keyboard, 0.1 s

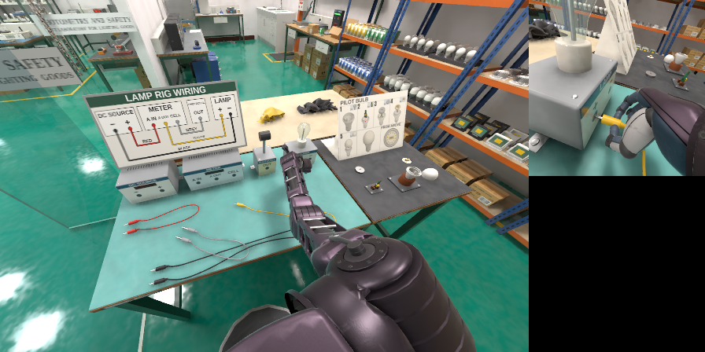R 172 604 614, -10 87 48, 97 -1 23, 2, tips 15 28 90, 17 48 91, 5 38 52, -9 36 46, -19 35 42. Base. Camera 1440, 0 74 68, 100 0 0

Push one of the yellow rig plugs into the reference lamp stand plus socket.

> x2 thumb 0 2 -2 index 1 -2 -2
